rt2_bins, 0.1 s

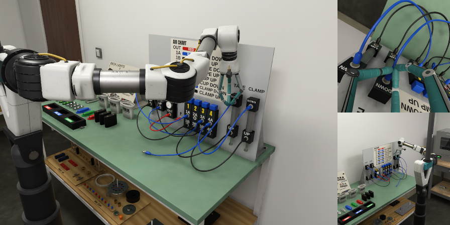R 716 -413 287, 22 0 -97, -1 100 0, 3, tips 0 -8 198, 10 2 202, 5 2 197. Base. Camera -223 -933 668, 67 63 -38, 69 -72 1

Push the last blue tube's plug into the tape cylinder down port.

0 125 128 127 128 128 128 233 128 124 129 133 131 131 123 131 131 128 128 128
